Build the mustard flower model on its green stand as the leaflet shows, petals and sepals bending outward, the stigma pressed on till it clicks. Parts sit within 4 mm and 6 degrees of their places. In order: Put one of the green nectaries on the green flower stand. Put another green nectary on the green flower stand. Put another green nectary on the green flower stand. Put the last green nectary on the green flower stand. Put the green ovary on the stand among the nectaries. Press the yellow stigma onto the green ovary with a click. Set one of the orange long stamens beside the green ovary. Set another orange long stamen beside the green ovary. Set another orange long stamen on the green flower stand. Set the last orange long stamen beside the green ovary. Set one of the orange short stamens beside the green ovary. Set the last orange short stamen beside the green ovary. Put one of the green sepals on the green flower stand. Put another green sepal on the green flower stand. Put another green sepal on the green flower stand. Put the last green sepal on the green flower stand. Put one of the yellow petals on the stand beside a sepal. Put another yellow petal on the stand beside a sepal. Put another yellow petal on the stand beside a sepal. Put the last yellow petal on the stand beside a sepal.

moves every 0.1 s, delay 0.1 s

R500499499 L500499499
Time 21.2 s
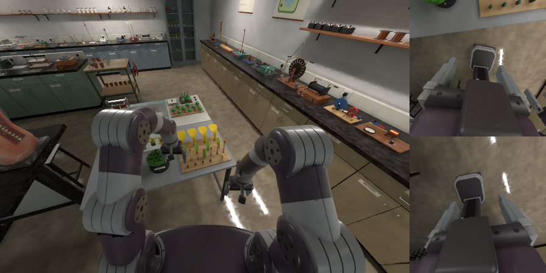C545 R541672320500600500600500500094e544552290 L462653355500600499600500500094e457551302

B502499501
B509495504
B518490509
B527485514
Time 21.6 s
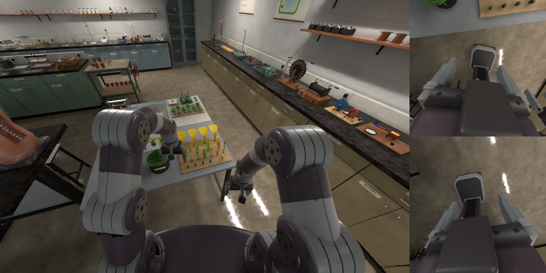C545 R542671321500600500600500500094e545552291 L463652356500600500600500500094e458551304

B534481517
B542478520
B548475524
B553472527
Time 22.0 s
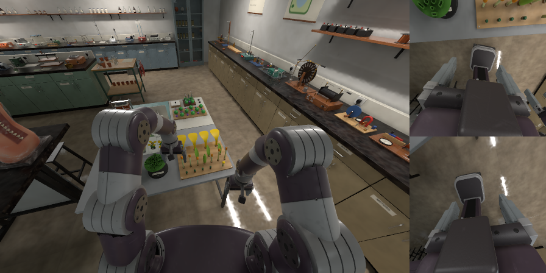C545 R541672320500600500600500500094e543552288 L463653356500600500600500500094e456551301

B558469529
B560468530
B561468530
B561468530
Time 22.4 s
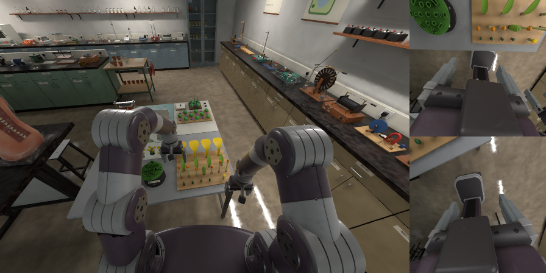C545 R541672320500600500600500500094e542552287 L462653355500600499600500500094e456551300

B559469529
B556471528
B552473526
B546475523
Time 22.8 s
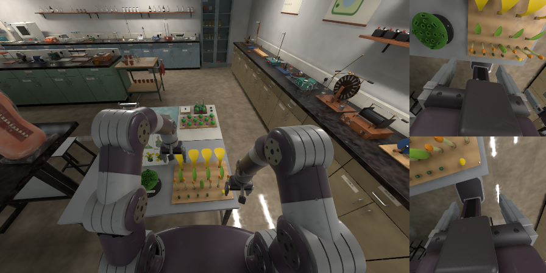C545 R541672320500600500600500500094e542552286 L462653355500600499600500500094e456551299

B539478520
B532483516
B524487512
B515492507
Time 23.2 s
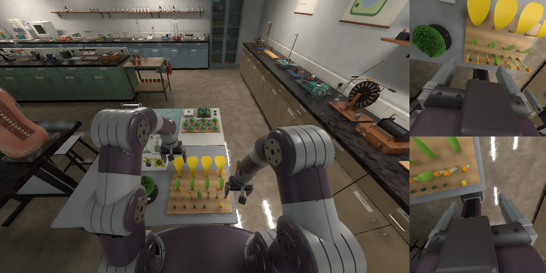C545 R541672319500600500600500500094e543552287 L462653355500600499600500500094e456550300

hold
hold
hold
R507499499 L498506491 B500500500
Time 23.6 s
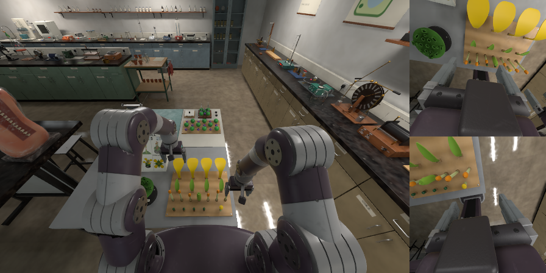C545 R541671320500600500600500500094e544552290 L463653355500600500600500500094e458550302

R517500502 L498515484
R525500502 L496524473
R529500500 L494531463500500500478
R532499498 L493537457
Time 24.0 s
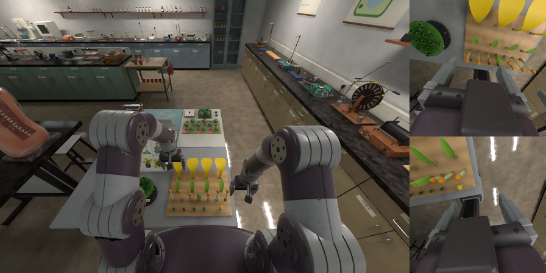C545 R549672320500600500600500500094e547552290 L461661346500600499600500500093e457550301

R535499498 L492540457500500500460
R538499500 L493543460500500500465
R540500501 L494546464501499500488
R541500500 L494549467
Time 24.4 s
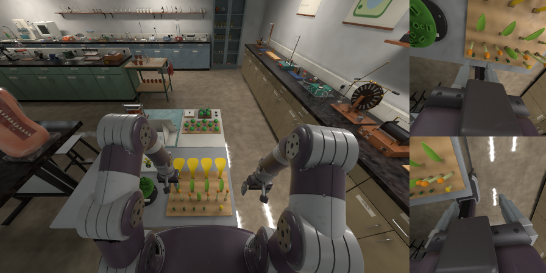C545 R564672321499600500600501500094e555552291 L458679330500600499600500500030e456555305

R541499499 L494550471
R539499499 L495549477
R537499499 L497547484
R534499500 L499539491
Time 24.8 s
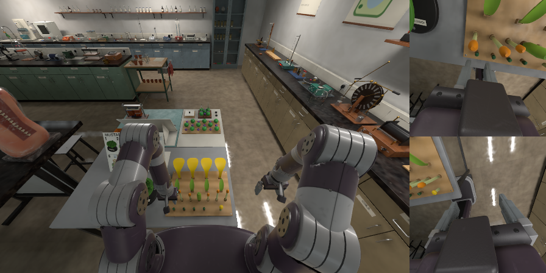C545 R583672321499600500600501500094e566554291 L455704318500600500600500501030e455576320

R530500499 L499528496
R525500499 L500517499
R520499498 L500510500
R512498499
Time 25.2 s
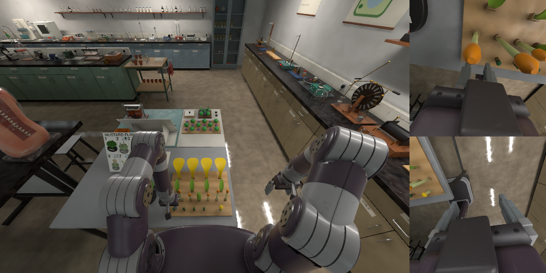C545 R593672321500600500600500500094e571555291 L455712317500600500600500500030e455585323

hold
hold
hold
hold
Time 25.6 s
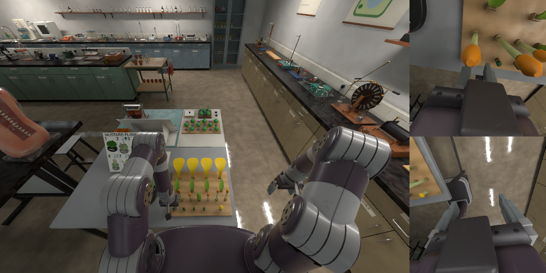C545 R595672321500600500600500500094e573556291 L455713317500600500600500500030e455586324

hold
R499499498
L499499499
hold
R499499499
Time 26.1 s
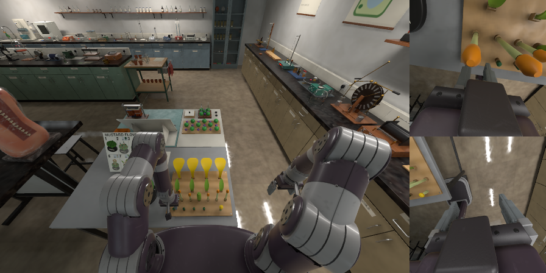C545 R595671320500600500600500500094e572556291 L455713317500600500600500500030e455586324

hold
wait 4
L499507496
L499515494
L499518495
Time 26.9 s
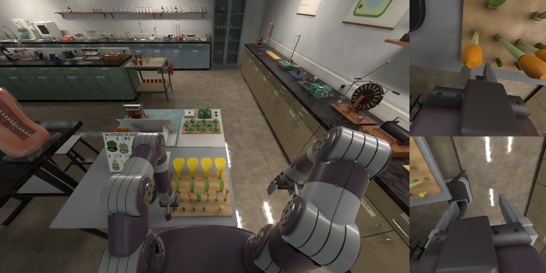C545 R595671321500600500600500500094e572556291 L455715316500600500600500500030e455587324

L500516498
L500511498
L500506499
hold
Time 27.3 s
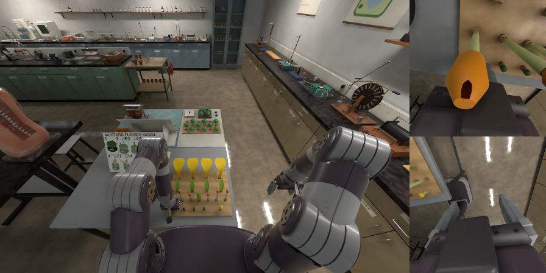C545 R595671320500600500600500500094e572556291 L455721315500600500600500500030e455595326

hold
L499499499500500500479
hold
hold
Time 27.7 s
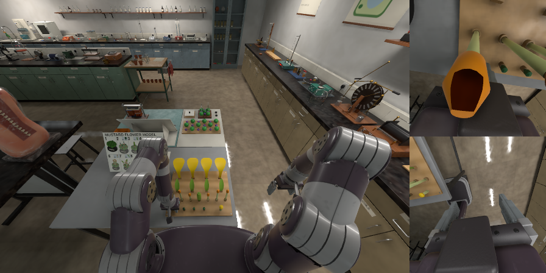C545 R595671320500600500600500500094e572556291 L455722315500600500600500500015e455595326

hold
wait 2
L500498499500500500490
L500495499
L500491499
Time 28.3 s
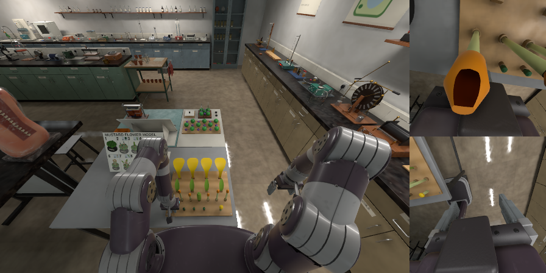C545 R595671320500600500600500500094e572556291 L455721315500600500600500500012e455595326

L499487499
L498480500
L495472502
L485467510
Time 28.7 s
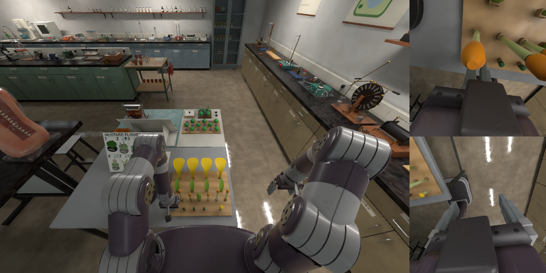C545 R595671320500600500600500500094e572556291 L455714316500600500600500500012e455589324

L473465518500500500500
L462468525
L455472530
L451475533
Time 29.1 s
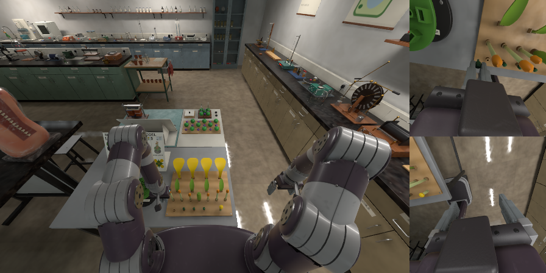C545 R595671321500600500600500500094e572556291 L442700324500600500600500500012e444574318

L450478535
L448481535
L448484535
L451488533
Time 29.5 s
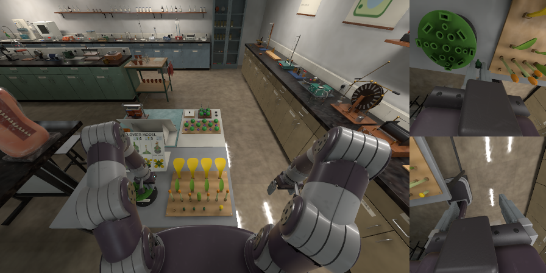C545 R595671320500600500600500500094e573556291 L422691340501600500600499500012e432569314

L455493530
L466501522
L479508513
L490510506
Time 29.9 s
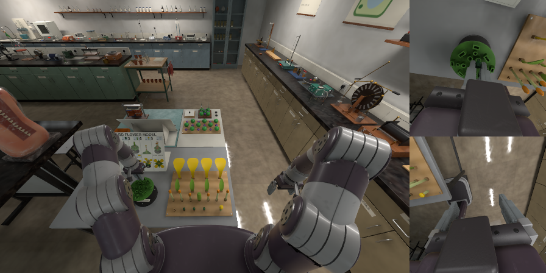C545 R595671320500600500600500500094e573556291 L406690351501600500600499500012e423574316

L497508502
L500504499
hold
hold
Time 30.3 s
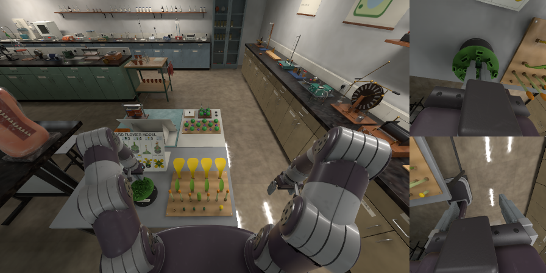C545 R595671320500600500600500500094e573556291 L404693352500600500600500500012e421578317

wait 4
L500500499
L501501498
L501503498
L500504499
L500504499
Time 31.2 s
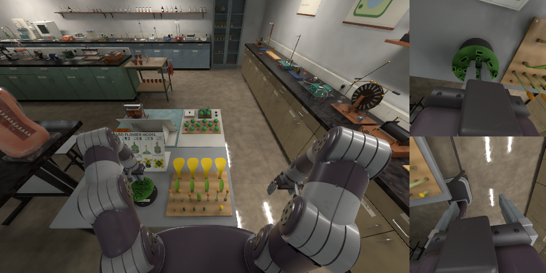C545 R595671320500600500600500500094e573556291 L404694352500600500600500500012e421578317

L500504499
L500505499
L500505499
L500507499
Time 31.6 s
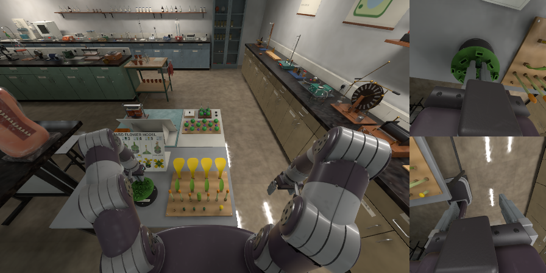C545 R595671320500600500600500500094e573556291 L404696352500600500600500500012e421580318

L500506500
L500505500
L500504500
L500503500
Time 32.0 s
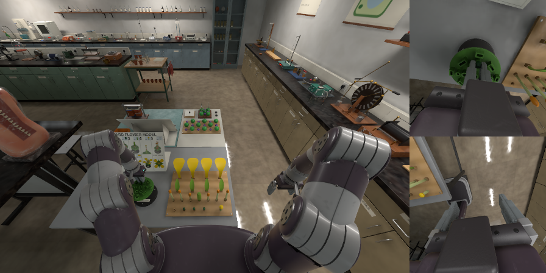C545 R595671321500600500600500500094e573556291 L404699352500600500600500500012e421582319

hold
hold
L500501500500500500511
hold
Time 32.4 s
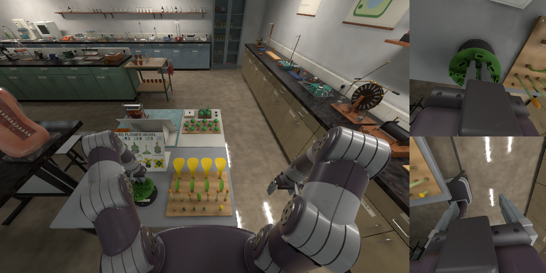C545 R595671321500600500600500500094e573556291 L404700352500600500600500500014e420583320

hold
L500499499
L500498498
hold
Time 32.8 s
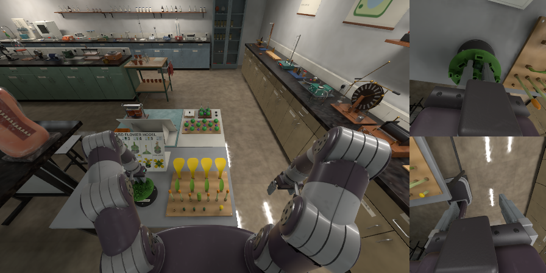C545 R595671320500600500600500500094e573556291 L404700352500600500600500500023e421583319

hold
hold
L500490499
L503481497
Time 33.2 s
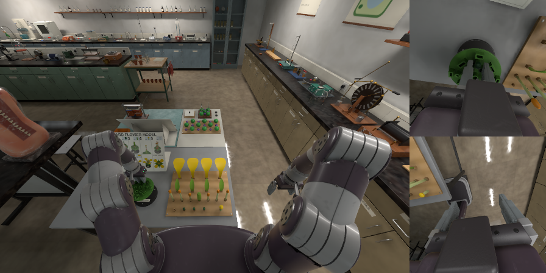C545 R595671320500600500600500500094e573556291 L404700351500600500600500500023e421583319

L514477491
L527478485
L540478479
L550480474
